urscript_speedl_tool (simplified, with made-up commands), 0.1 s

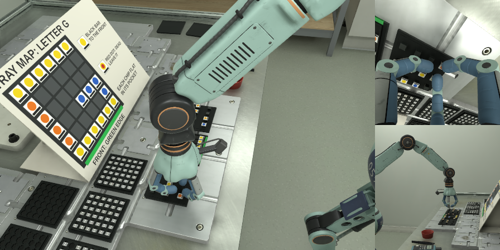R -43 584 390, 0 100 1, -26 0 -97, 16, tips 0 -16 133, 14 8 133, -14 8 132. Base. Camera 606, -3 70 71, 100 5 0

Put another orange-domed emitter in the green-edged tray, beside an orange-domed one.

speedl(in_tool([0.004, 0.024, 0.002, 0.00, 0.00, 0.00]), a=5)
rq_move(226)
set_thumb([0.000, 0.000, 0.000])
set_index([0.000, 0.000, 0.000])
set_middle([0.000, 0.000, 0.000])
set_base([0.000, 0.000, 0.00])
